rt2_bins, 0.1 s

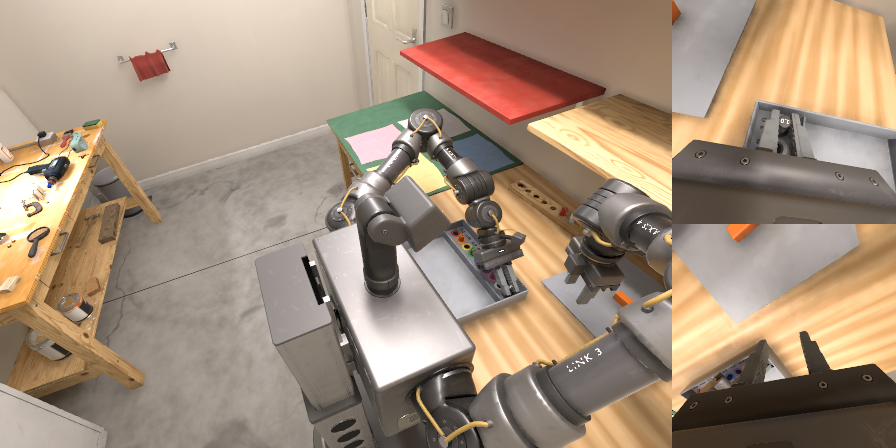R 475 -90 147, 0 0 -100, -34 -94 0, 44. L 408 15 49, -2 -72 -69, -100 2 0, 14. Base. Camera -78 -355 860, 13 71 -70, 93 -33 -16

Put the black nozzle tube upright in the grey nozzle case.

0 128 128 128 128 128 128 154 128 128 126 128 128 128 232 128 128 128
